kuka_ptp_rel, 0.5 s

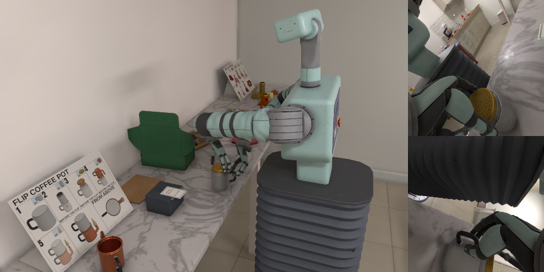R joints 36 60 -68 117 109 -36 -110, 322 -89 59, 48 50 -72, -72 69 0, 21, tips 13 23 104, 18 56 105, 3 56 106. L joints 86 4 -91 57 155 -122 -98, 374 -43 104, 0 0 -100, 88 -47 0, 80, tips 13 7 104, 18 -84 106, 4 -86 105. Torso joints 294. Base. Camera -120 1182 832, 38 -83 -40, -91 -40 -3

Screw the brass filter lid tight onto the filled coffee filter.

L: GRIP(63.1)
L: SET_thumb({thumb_x 0.3, thumb_y -11.4, thumb_z -0.5})
L: SET_index({index_x -0.4, index_y 1.6, index_z -0.2})
L: SET_middle({middle_x 0.0, middle_y 11.1, middle_z -0.5})
